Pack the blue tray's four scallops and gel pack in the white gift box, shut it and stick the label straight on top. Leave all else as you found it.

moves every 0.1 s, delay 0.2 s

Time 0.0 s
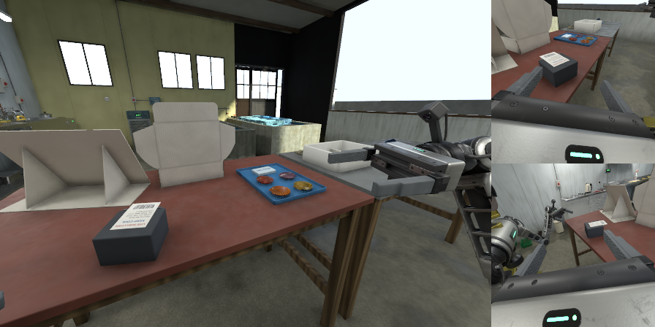C518 R539525321401508492492494599110e599580286 L414550299558519579576520439110e412600229 E472518

hold
R500498500 L500498500
R500493500e500493500 L500493500e500493500
R500486500e500485500 L500486500e501485499
R500479500e500479500 L500479500e500479500
R500475500e501476502 L500475500e498477502
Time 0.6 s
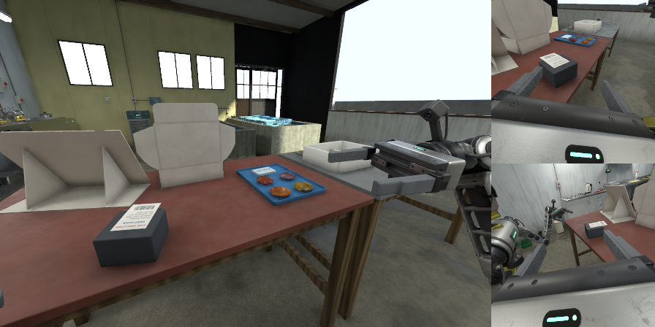C518 R539524321401508492492494599110e600581286 L414550299558519579576520439110e412601229 E472518

R500475500e501476502 L500475500e497477502
R500478500e500478501 L500478500e499479500
R500478500e500479500 L500478500e500479500
R500479500e500479500 L500479500e500479500
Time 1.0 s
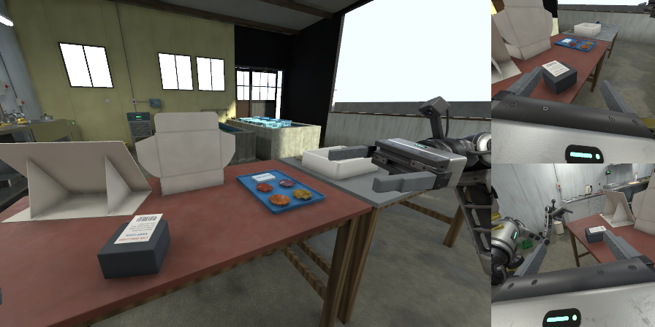C518 R539523321401508492492494599110e600580287 L414549299558519579576520439110e411600230 E472518

R500479500e500479500 L500479500e500479500
R500479500e500479500 L500479500e500479500
R500479500e500479500 L500479500e500479500
R500481500e500480499 L500480500e501480499
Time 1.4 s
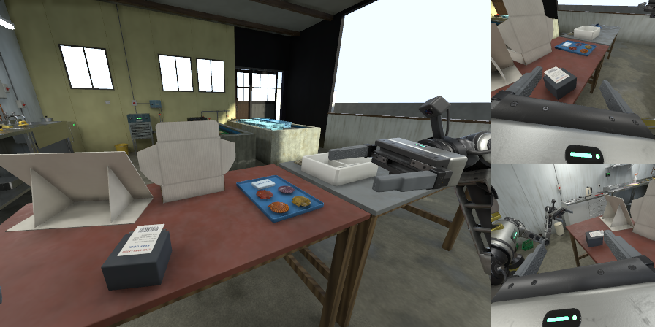C518 R539523321401508492492494599110e600580287 L414548299558519579576520439110e411600230 E472518

R500480500e500480499 L500480500e501480499
R500482500e499481499 L500482500e502481499
R500487500e498485497 L500487500e504484497
R500494500 L500494500
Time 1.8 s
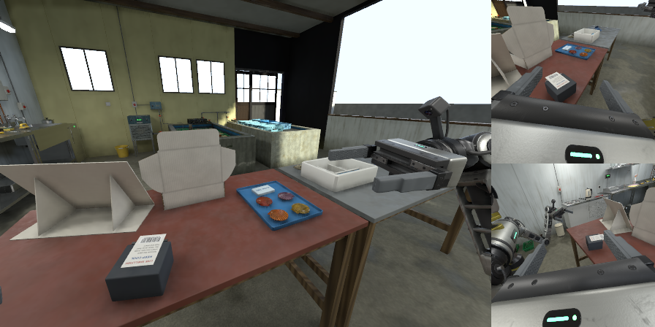C518 R539523321401508492492494599110e600580287 L414549299558519579576520439110e411600230 E472518

hold
hold
hold
hold
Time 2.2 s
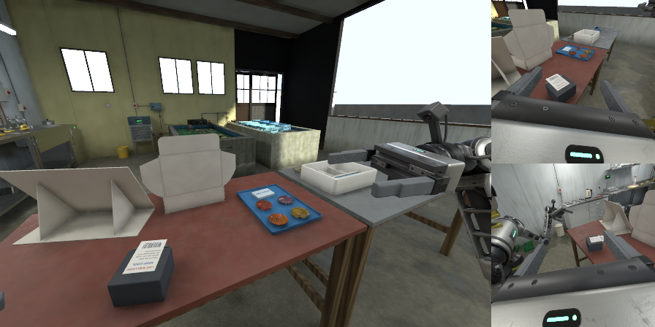C518 R539525321401508493492494599110e599580286 L414550299558519579576520439110e412600229 E472518

hold
hold
L498498502502499502500
L496495504504498504500
L495493506505496505500e495498498
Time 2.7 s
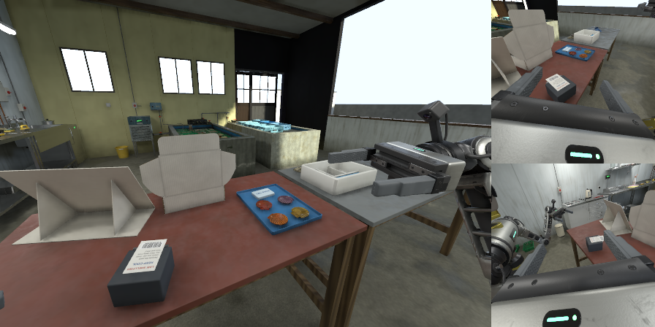C518 R539525321401508492492494599110e600580286 L414550299558519579576520439110e412600229 E472518

L493491508507495507500e493497496
R500500500 L490488510509494509500e493496497
L488485511511492512500e492495498
L486482512513491515500e490495497
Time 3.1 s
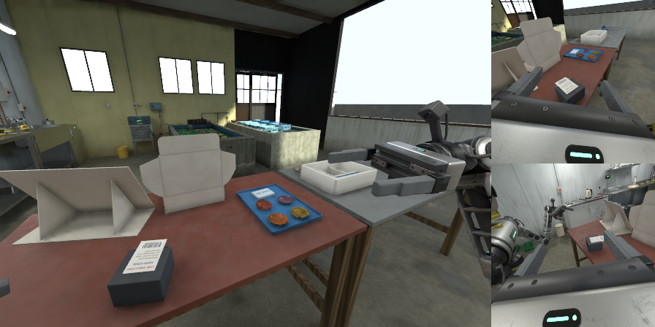C518 R539525321401508492492494599110e600580286 L411547302552517584577533446110e410599229 E472518

L485478512514490517500e489494496
L483475512516488520500e488493495
L482472511517487523500e488494495
L481470510518486526500e487493494
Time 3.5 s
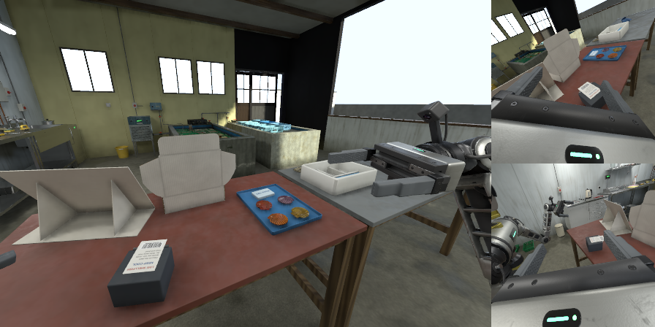C518 R539525321401508492492494599110e599581286 L405539307536510593573559465110e406597228 E472518

L480466508519484529500e486492492
L481464505520482532500e486491491
L483462501520480535500e486491491
L486460498520478539500e486491490
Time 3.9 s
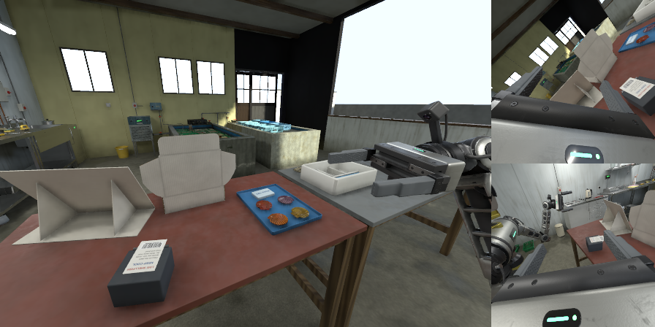C518 R539525321401508492492494599110e599580286 L397525311514493599546589500110e400593225 E472518

L490461494520477541500e488491490
L497465491519477541500e490493489
L504470489517478540500e492494489
L511474488515479540500e493495490
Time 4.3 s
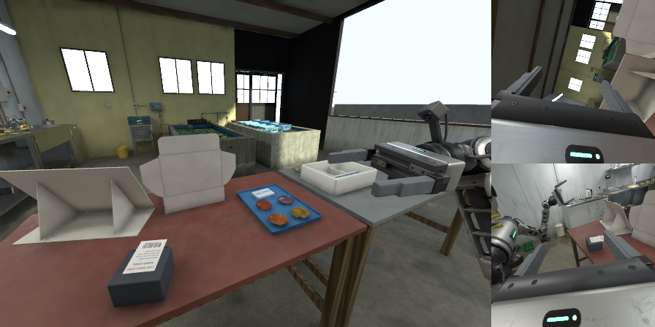C518 R539525321401508492492494599110e599580286 L392509310494466594484593533110e394589221 E472518

L518479488514480540500e494495490
L525485488513482540500e494496490
L533490489513483541500e495496490
L540496489513484543500e495496490
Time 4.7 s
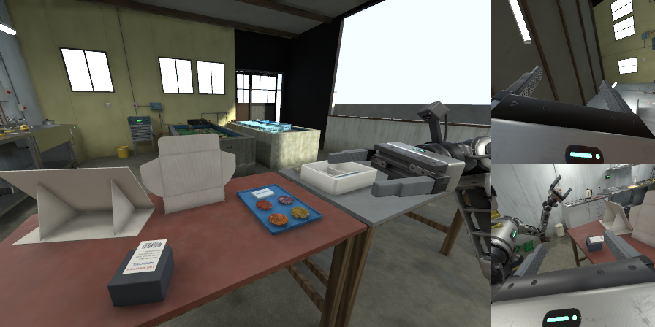C518 R539525321401508492492494599110e599580286 L398498305495442581426557536110e391587216 E472518

L547503490512486544500e495495489
L551512491512488545500e495495489
L555521492511490545500e495495489
L556531494510491546500
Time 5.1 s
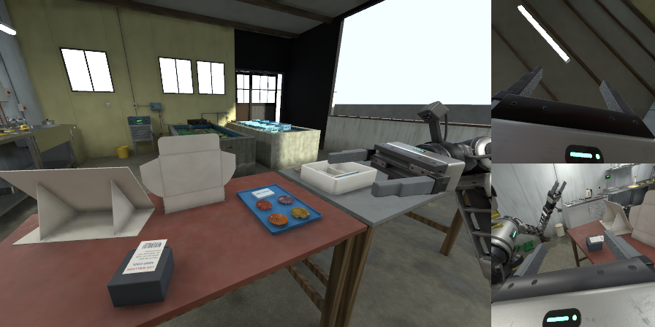C518 R539525321401508492492494599110e599581286 L416498300520432571402494521110e388585212 E472518

L554541495510493547500
L550549495509495547500e496495490
L546556495508497546500e496495491
L539562496507498546500e495493491
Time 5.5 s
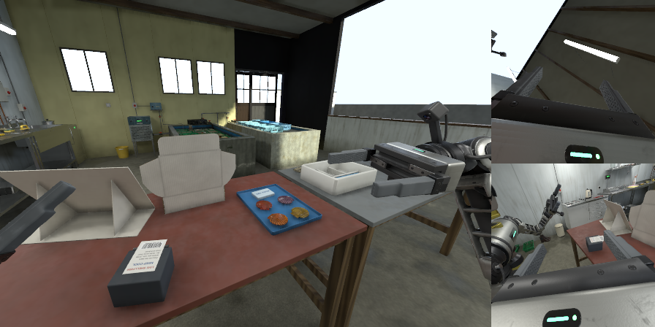C518 R539525321401508492492494599110e599581286 L439513297554447565428431504110e386583207 E472518

L530566496507500546500e494492492
L521568495506501546500e494491493
L510568495505502546500e493490494
L497565496503502546500e493488496
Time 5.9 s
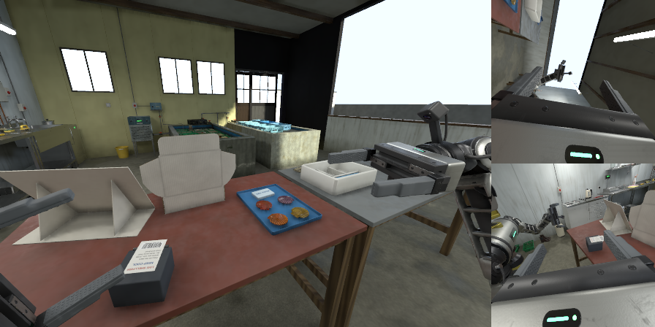C518 R539525321401508492492494599110e599580286 L455540295577486562488401493110e385580203 E472518

L484561498501501546500e492487498
L472553500500500544500e492486500
L461542501499499541500e492486501
L454531502497497537500e493486502
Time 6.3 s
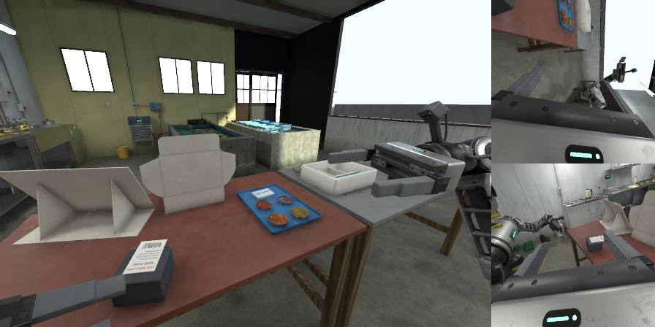C518 R539525321401508493492494599110e599580286 L452567294571535561552416488110e382576202 E472518

L451520502496496533500e493486503
L451511501496495529500e494487503
L452505500496493526500e494488502
L455500499497493522500e496490502
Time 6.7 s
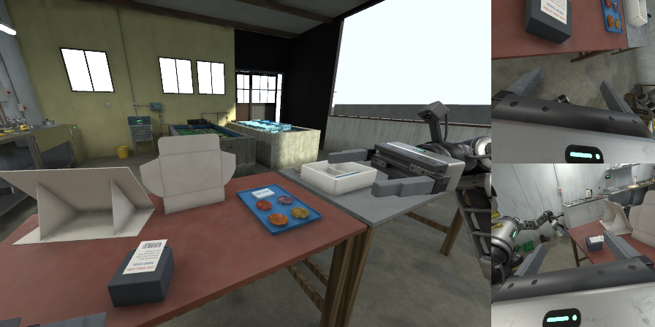C518 R539525321401508493492494599110e599580286 L432579295540568561588453494110e379570202 E472518

L459497498497493519500
L464494497497493516500
L470493497497494514500
L475494497498494511500
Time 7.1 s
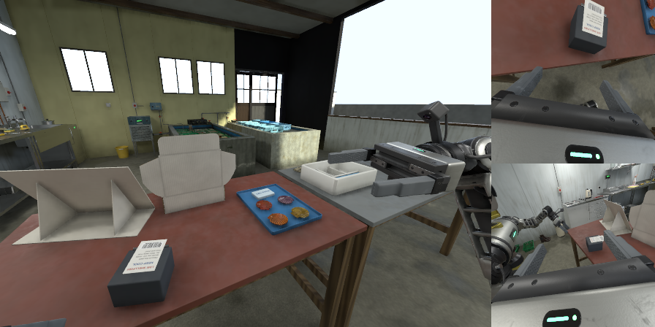C518 R539525321401508492492494599110e600580286 L413579294511579561598483505110e377565203 E472518

L481495497499495508500
L487496497499497505500
L492497498499498503500
hold
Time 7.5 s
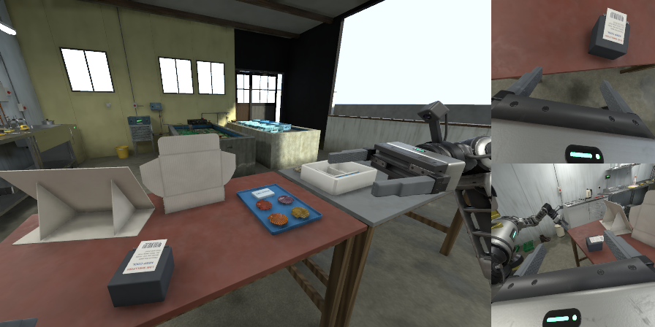C518 R539525321401508492492494599110e599580286 L404576293494581559599498513110e376562203 E472518

hold
hold
R493505506498498497500
R485512513497496494500
R476518521495494490500
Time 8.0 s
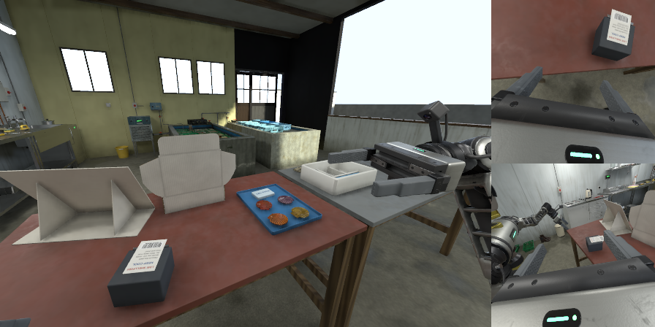C518 R539525321401508492492494599110e599580286 L402575292492581558599500514110e375561203 E472518

R471522526494493488500
R472522525494494488500
R475519522494494490500e511456514
R478516519495495491500 L500500500
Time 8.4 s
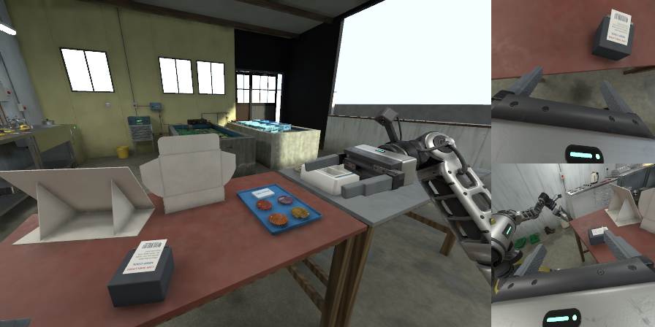C518 R530532329404521483483502599110e603571291 L402575292492581558599500514110e375561203 E472518

R482514516496497492500e506456510
R487512513497499493500e499475510
R489511511497499494500e491495514
R488510511498499495500e484510518 Le501504501
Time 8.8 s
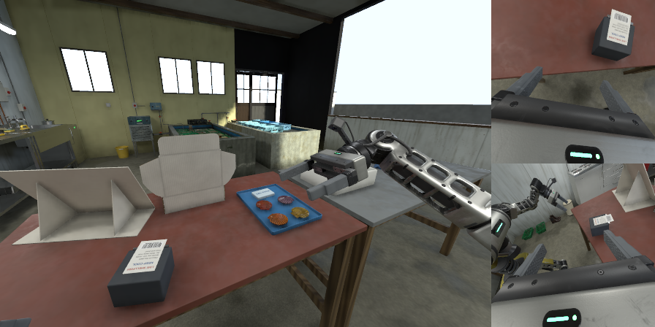C518 R520540338409533473477514596110e606550298 L402576293492581558599500514110e375561203 E472518

R487510511498499495500e480517520
R483515512497501492500e477516521
R477523515496504487500
R474526514497507485500
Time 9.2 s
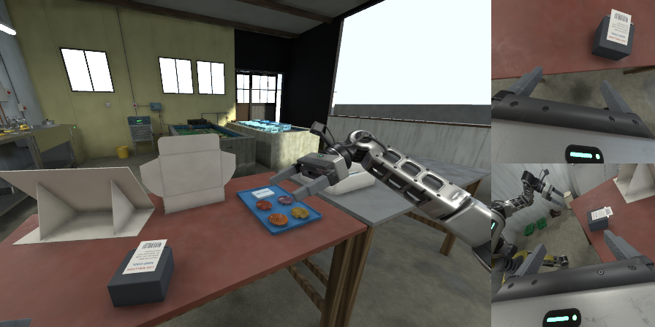C518 R516544342412538471476518595110e600554304 L402576292492581558599500514110e376562203 E472518

R477525511499511486500
R483523506500513488500
R487521502501515489500
R490518500502515490500
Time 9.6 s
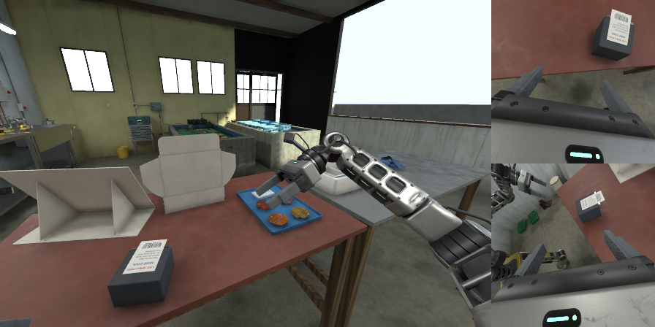C518 R506554348419554477490526596110e592557311 L402576292492581558599500514110e376562203 E472518

R492516497503516491500
R494515496503516491500
R495514495503516491500
R495513495504516492500
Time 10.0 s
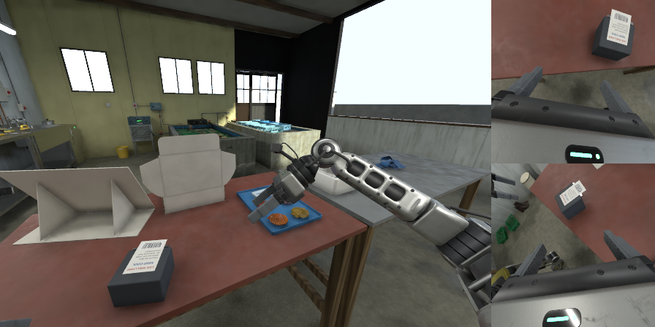C518 R501563348426567499519522596110e595555309 L402576293492581558599500514110e376562203 E472518

R495514495504516492500
R496514495504515492500
R496514494503515492500
R496512494503516492500
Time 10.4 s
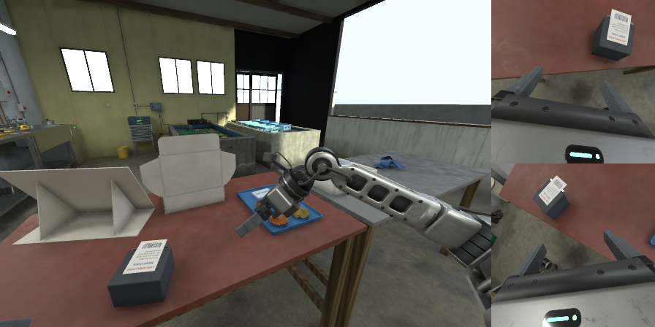C518 R499568346435574517540514590110e595554309 L402576293492581558599500514110e376562203 E472518

R497512495504515493500
R498509496503512494500
R499506497502508496500
R499503499501505498500
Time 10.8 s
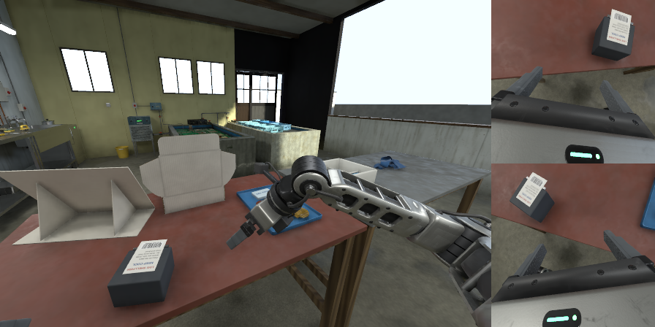C518 R497574343452580536562503578110e589557313 L402576292492581558599500514110e376562203 E472518

hold
hold
hold
B500500501
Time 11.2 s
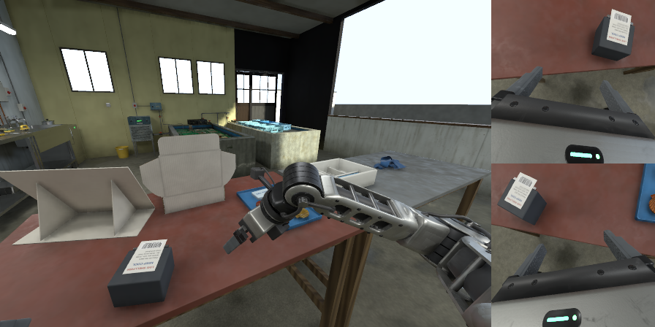C518 R497575343456581540567500574110e588558314 L402576293492581558599500514110e376562203 E472518

B501500505
B502500511
B503500518
B503500524
R499500499 B504500529
